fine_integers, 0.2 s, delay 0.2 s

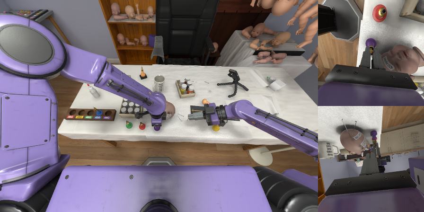R 361 -166 155, 8 86 -50, -100 10 0, 0. L 356 11 83, 0 0 -100, 100 0 0, 10. Base. Head 0 58. Camera 119 0 652, 53 0 -85, 0 -100 0
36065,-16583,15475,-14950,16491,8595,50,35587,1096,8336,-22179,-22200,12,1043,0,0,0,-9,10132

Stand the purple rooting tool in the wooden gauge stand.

36061,-16582,15479,-14951,16489,8595,35,35603,1228,9049,-21980,-22388,10,0,8,0,2,-23,10110
